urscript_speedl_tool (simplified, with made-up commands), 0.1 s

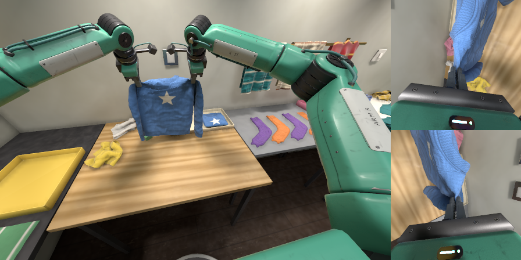R -11 196 621, -10 86 50, -17 -51 84, 3. L -248 196 574, -10 86 50, 18 50 -84, 4. Base. Head -12 38. Camera 1340, 0 62 78, 100 0 0

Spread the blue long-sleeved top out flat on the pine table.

right: speedl(in_tool([0.000, 0.000, 0.000, 0.00, 0.00, 0.00]), a=5)
right: rq_move(252)
left: speedl(in_tool([0.000, 0.000, 0.000, 0.00, 0.00, 0.00]), a=5)
left: rq_move(252)
set_base([0.000, 0.000, 0.00])
set_head([0.00, 0.00])
